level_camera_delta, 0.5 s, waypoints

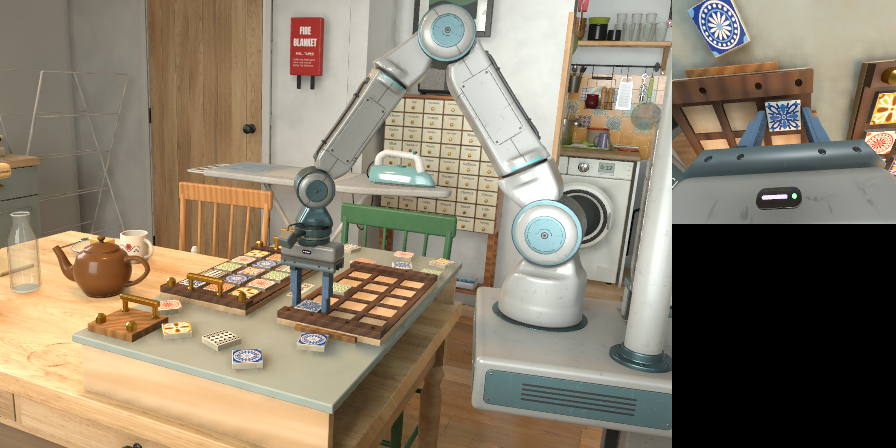R -32 416 1091, 0 100 0, -91 0 41, 51. Base. Camera 556, 1 23 97, 100 -4 0

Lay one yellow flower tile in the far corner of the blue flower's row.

R493484497500504500500 B500500500
